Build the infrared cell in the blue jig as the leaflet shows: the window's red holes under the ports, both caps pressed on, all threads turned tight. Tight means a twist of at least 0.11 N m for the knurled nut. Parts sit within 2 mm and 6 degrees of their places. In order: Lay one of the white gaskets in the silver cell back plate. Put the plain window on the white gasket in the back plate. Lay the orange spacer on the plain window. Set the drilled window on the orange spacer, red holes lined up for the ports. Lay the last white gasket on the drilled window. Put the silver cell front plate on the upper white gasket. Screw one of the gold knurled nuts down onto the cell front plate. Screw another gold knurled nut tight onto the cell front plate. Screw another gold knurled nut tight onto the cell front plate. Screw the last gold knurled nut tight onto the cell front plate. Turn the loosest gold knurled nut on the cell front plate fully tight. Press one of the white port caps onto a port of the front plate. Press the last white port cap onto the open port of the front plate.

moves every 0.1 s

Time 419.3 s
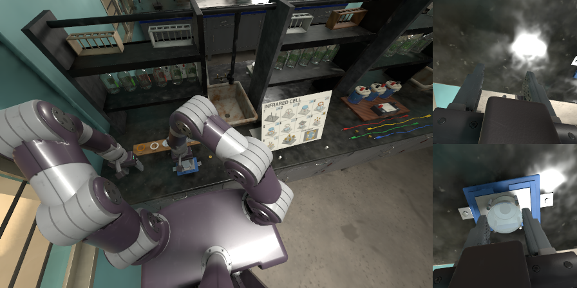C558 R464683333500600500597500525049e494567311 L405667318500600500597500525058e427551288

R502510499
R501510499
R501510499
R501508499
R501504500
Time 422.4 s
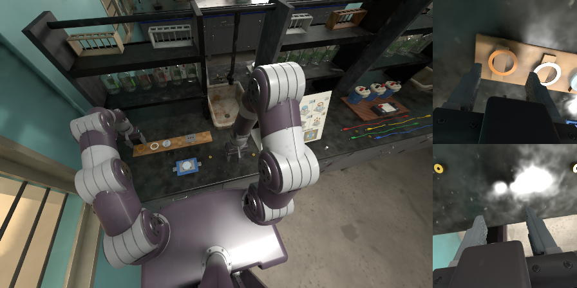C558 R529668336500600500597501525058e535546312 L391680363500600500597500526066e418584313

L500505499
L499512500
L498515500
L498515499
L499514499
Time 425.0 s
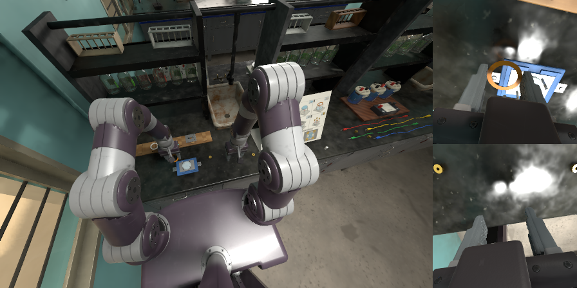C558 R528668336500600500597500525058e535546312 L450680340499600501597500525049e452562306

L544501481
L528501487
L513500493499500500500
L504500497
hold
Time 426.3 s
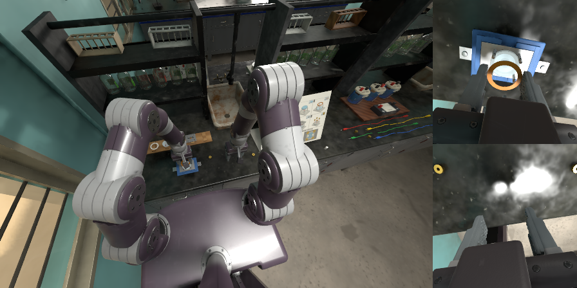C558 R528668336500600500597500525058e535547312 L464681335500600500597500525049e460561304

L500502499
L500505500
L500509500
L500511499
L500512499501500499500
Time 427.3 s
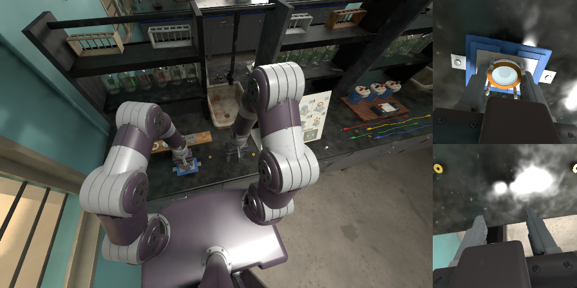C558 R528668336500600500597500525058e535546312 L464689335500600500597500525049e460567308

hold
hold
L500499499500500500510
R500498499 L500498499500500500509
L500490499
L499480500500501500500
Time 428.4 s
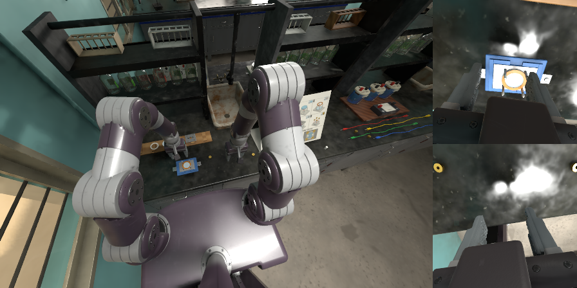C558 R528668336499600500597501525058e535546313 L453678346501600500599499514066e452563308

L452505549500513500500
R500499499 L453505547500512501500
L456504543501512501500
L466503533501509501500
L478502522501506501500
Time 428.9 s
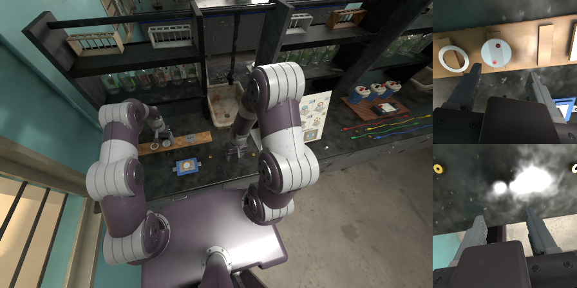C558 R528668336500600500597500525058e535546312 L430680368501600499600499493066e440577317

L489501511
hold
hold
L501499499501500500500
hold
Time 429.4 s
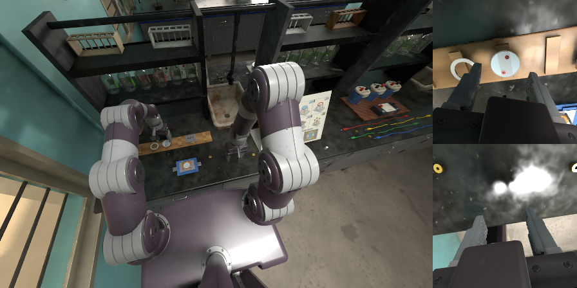C558 R528668336500600500597500525058e535546312 L427680372500600500600500491066e438580318

hold
L500505499
L501511499
L501515498500501500500
L501515498
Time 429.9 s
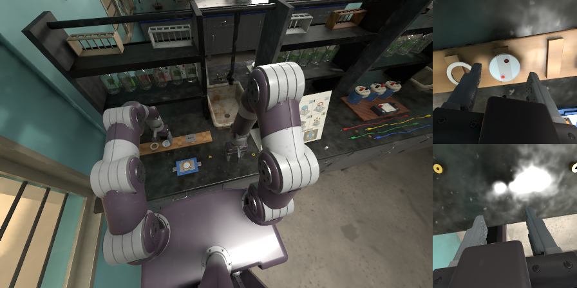C558 R528668336500600500597500525058e535546312 L428684372500600500600500490066e438582319

L500513499
L500510499
L500506499
hold
hold
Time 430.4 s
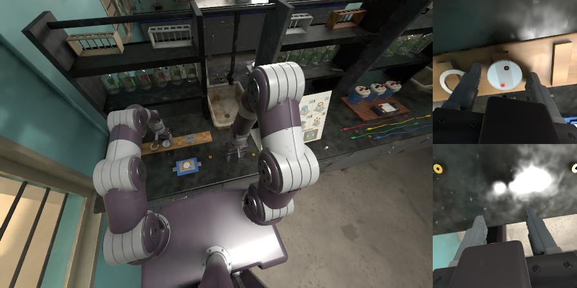C558 R528668336500600500597500525058e535546312 L428689371500600500599500490066e438586320

hold
L501499499500500501479
hold
L500499499500500500500
hold
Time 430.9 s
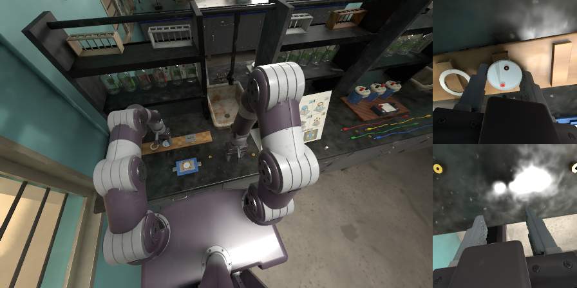C558 R528668336500600500597500525058e535546312 L428689371500600500599500490049e438586320

L500494499500500500496
L500485499
L504476495500504500500
L511472488500510500500
L523478476500521500500
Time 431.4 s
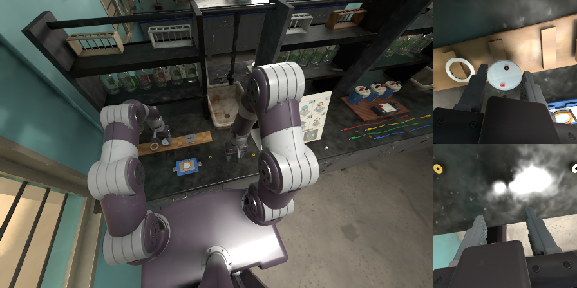C558 R528668336500600500597500525058e535546312 L431680368500600501598501480049e440578317

L537490462499535500500
L545500453499544500500
L548503449499547499500
L548503450499546499500
L546503452499544499500
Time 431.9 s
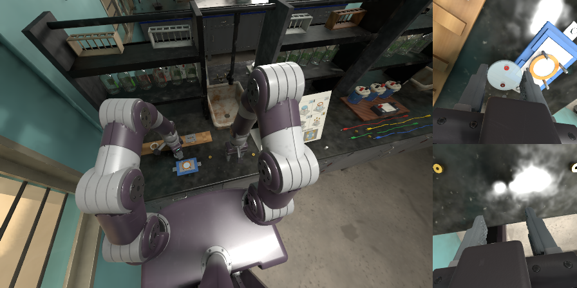C558 R528668336500600500597500525058e535546312 L454680345499600501555501417049e453565308

L537502459499537499500
L526502471499526499500
L515501483499515499500
L506500493499507500500
hold
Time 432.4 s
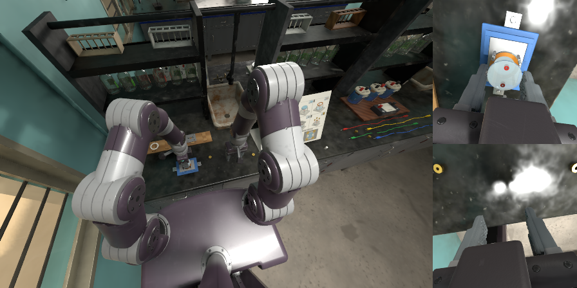C558 R528668336500600500597500525058e534546312 L464681335499600500524500403049e460562304

hold
hold
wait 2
L499500498
hold
hold
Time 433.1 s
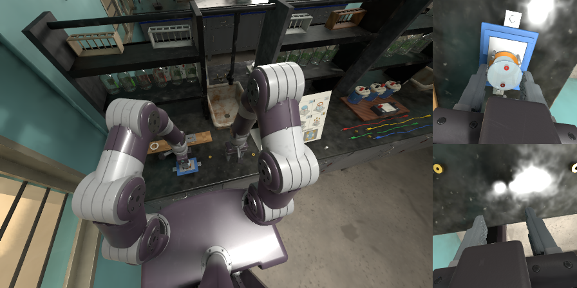C558 R528668336500600500597500525058e535546312 L464681335499600500524500403049e460562304

L500499499
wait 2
L499502499
L499505499500499500500
L499508500
L500510499
L500511499
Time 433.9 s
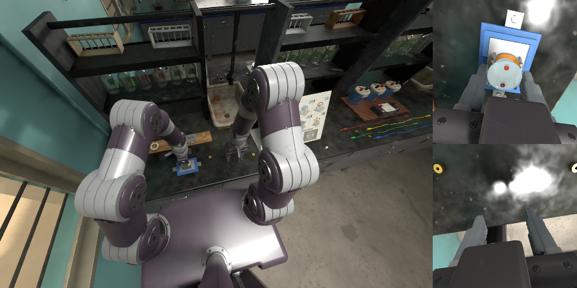C558 R528668336500600500597500525058e535546312 L464684335499600500525500403049e460564306

L500511499501500499500
L500508499
L500505499
hold
L500500499
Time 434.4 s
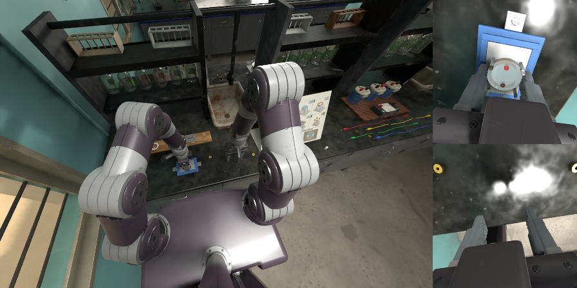C558 R528668336500600500597500525058e535546312 L464688335500600500525500403049e460567308

hold
hold
L500500499500500500510
L500500499500500500509
hold
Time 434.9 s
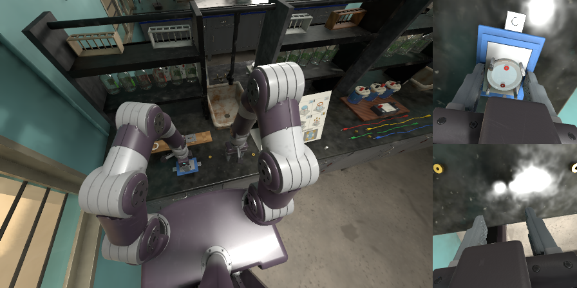C558 R528668336500600500597500525058e535546312 L464689335500600500525500403058e460567308

hold
L500494499
L500485499
L496477501500497500500
L490471505500492500500
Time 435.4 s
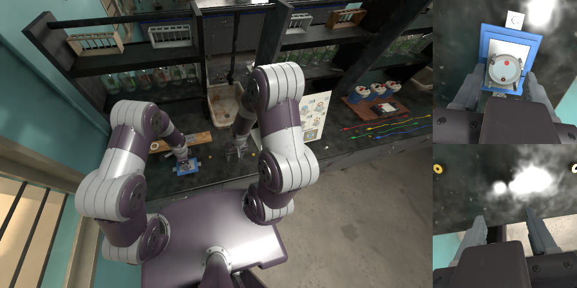C558 R528668336500600500597500525058e534546312 L463683335500600500526500404058e460563305

L477476513500481500508
L460490523499466500500
L448501531499456501500
L443504534500452501500
L442504534500451501500
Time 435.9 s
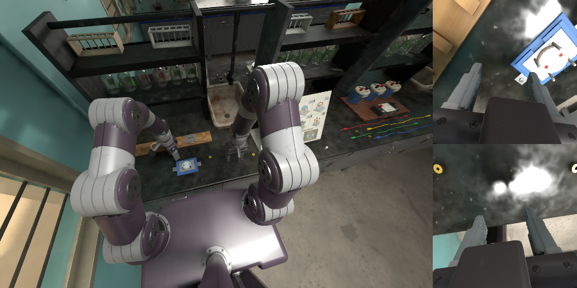C558 R528668336500600500597500525058e535546312 L443678348501600500577499436066e447564308

L442504533500451501500
L443504532500452502500
L445504531501454502500
L455503526501462501500
L469502518501473501500
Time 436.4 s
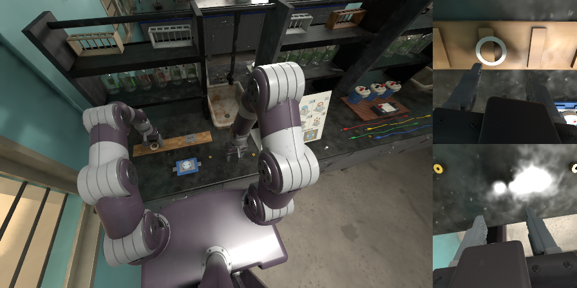C558 R528668336500600500597500525058e535546312 L415680363501600499599499512066e431577314

L483501510501485501500
L493500504501494501500
hold
hold
hold
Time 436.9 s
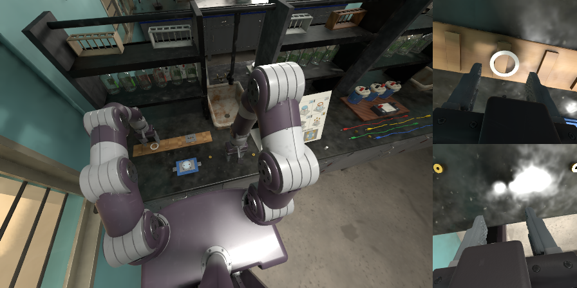C558 R528668336500600500597500525058e535546312 L410680366500600500597500526066e428580315

hold
hold
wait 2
L501506499
L500512499
L500515499
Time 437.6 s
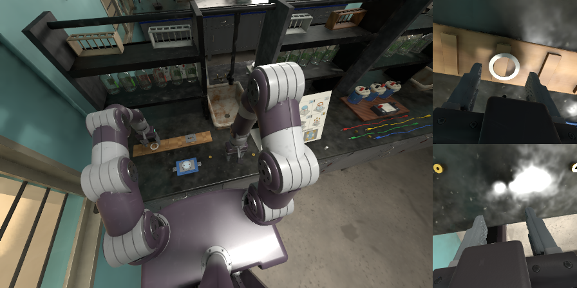C558 R528668336500600500597500525058e535546312 L410684366500600500597500526066e428582316

L500515499
L500514499
L500511499
L501506499
hold
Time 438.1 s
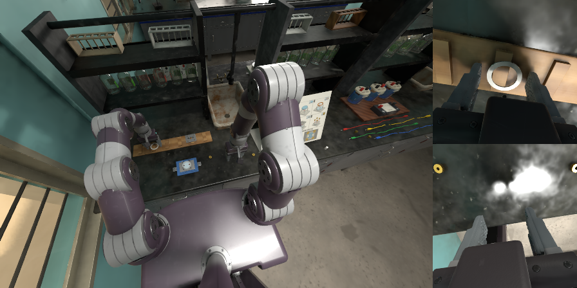C558 R528668336500600500597500525058e535546312 L410690366500600500597500526066e428587317

hold
hold
L500499499500500500479
hold
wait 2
L500494499
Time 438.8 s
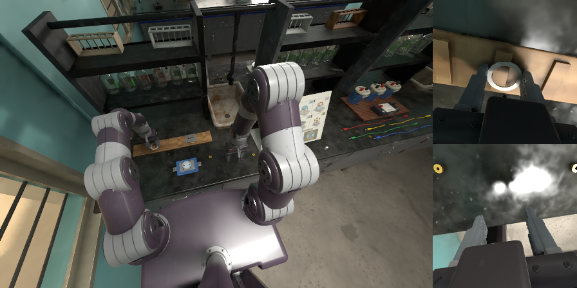C558 R528668336500600500597500525058e535546312 L410690366500600500597500526048e428587317

L500486499
L504477497
L511470493
L524474485499500501500
L541487476
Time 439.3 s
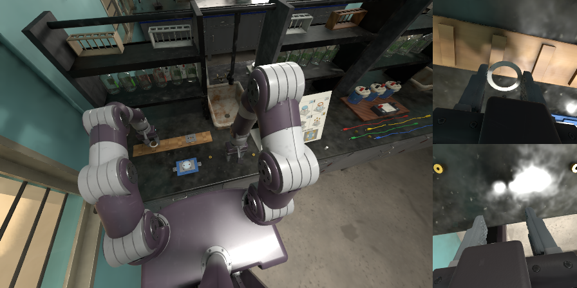C558 R528668336501600500597500525058e535546312 L415679364500600501597500526048e432576314

L552498468
L556501465
L557502465
L557502465
L556502465
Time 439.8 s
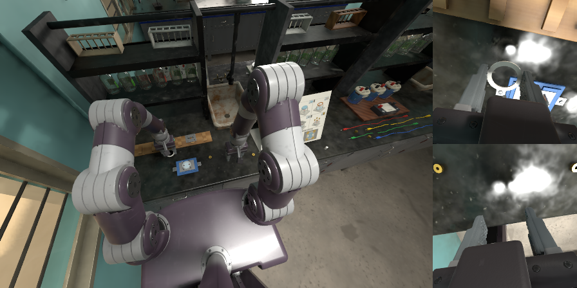C558 R528668336501600500597500525058e535546312 L443680347499600500597501526048e448565308

L554502467
L545502472
L532502479
L518501488
L507500495
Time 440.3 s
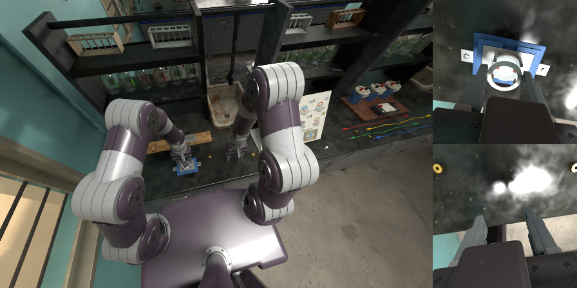C558 R528668336500600500597500525058e534546312 L463681336499600500597501526048e460562304

hold
hold
hold
L500502498
L500505498
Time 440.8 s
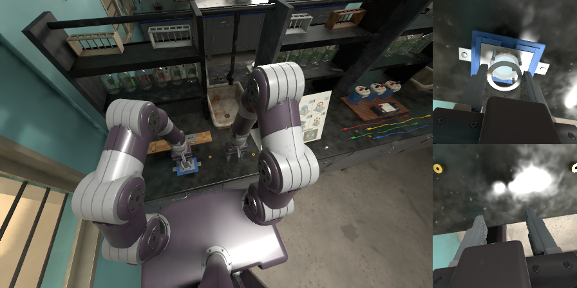C558 R528668336500600500597500525058e534546312 L464682335500600499597500526048e460562304

L500507498
L500508499501500500500
L500509499
L500508499
L500506499
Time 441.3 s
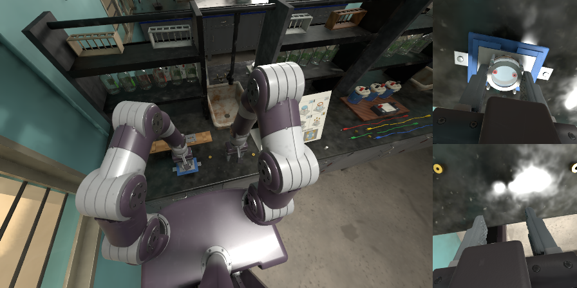C558 R528668336500600500597500525058e535546312 L464686335500600500597500526048e460565306

L500505499
hold
hold
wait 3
L499499499
hold
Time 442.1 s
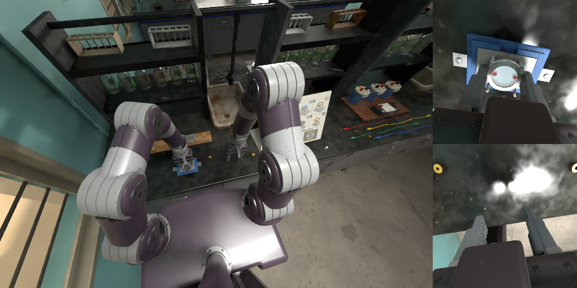C558 R528668336500600500597500525058e535546312 L464687335500600500597500526048e460567307

hold
hold
L500499498500501500510
hold
L500499499500500500500
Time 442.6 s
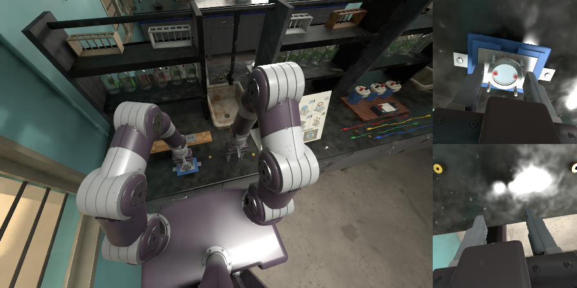C558 R528668336500600500597500525058e535546312 L464687335500600500597500525058e460566307

hold
L500495499
L500488499
L500480504
L500474512
L501478527500501500525
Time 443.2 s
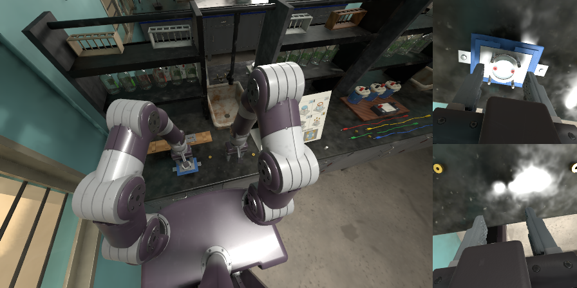C558 R528668336500600500597500525058e535546312 L464680337500600500597500525058e460562304

L502490545
L502500558500501500500
L502504562500501500500
L502504561501502500500
L502503558
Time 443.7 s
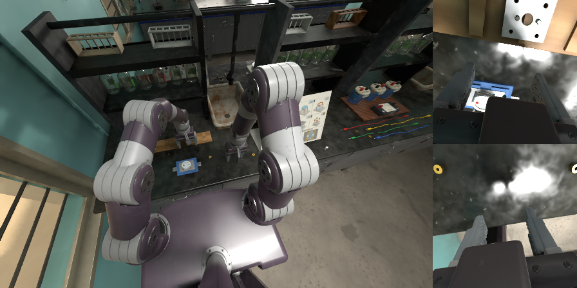C558 R528668336500600500597500525058e535546312 L465678365500600499597500523083e460573315

L501502548501501500500
L500502533
L500501519
hold
hold
